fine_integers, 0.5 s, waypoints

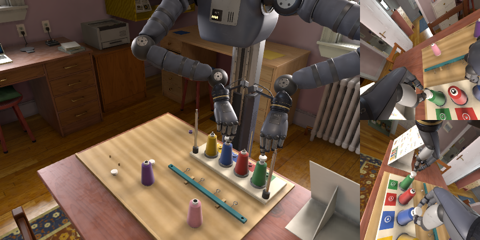R 291 166 155, 0 2 -100, 59 81 2, 11, tips 15 29 124, 15 64 126, 7 45 63, -10 42 56, -22 42 51. L 313 317 181, 0 0 -100, -97 -23 0, 1, tips 16 -35 125, 16 -58 126, 7 -43 75, -10 -40 66, -21 -39 60. Base. Camera 1048 582 746, -65 -56 -52, -65 76 -1
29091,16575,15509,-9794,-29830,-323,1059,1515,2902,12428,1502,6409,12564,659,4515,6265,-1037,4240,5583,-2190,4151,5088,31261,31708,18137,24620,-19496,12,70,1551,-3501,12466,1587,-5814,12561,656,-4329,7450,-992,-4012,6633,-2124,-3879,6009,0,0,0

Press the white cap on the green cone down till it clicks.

29099,16590,15311,-9797,-29831,-326,1950,1492,2241,12445,1492,7075,12577,658,4469,6516,-1048,4253,5718,-2170,4100,5287,31293,31694,18151,24672,-19530,179,0,1560,-3504,12469,1562,-5682,12542,652,-4373,7372,-995,-4021,6648,-2098,-3877,6011,6,4,5
